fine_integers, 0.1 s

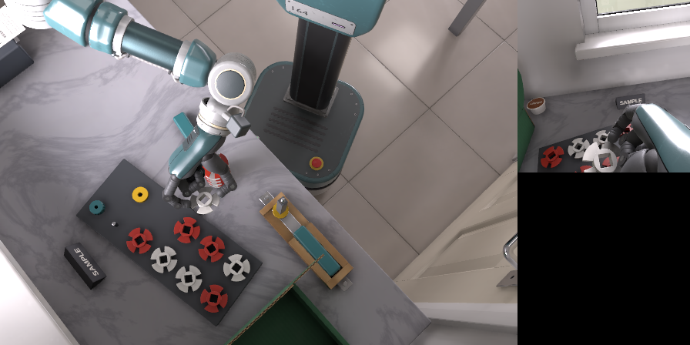R 497 -34 155, 48 45 -75, 68 -74 -1, 28, tips 17 17 107, 16 78 108, 6 44 64, -10 41 57, -22 41 52. Camera 609 119 981, -23 -11 -97, -40 92 -1
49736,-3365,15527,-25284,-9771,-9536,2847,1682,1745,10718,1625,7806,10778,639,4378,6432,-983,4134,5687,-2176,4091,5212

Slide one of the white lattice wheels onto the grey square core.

45996,605,15709,-26055,-9791,-8541,1401,1643,2335,10517,1728,7007,10528,638,4475,6330,-990,4143,5645,-2147,4111,5151
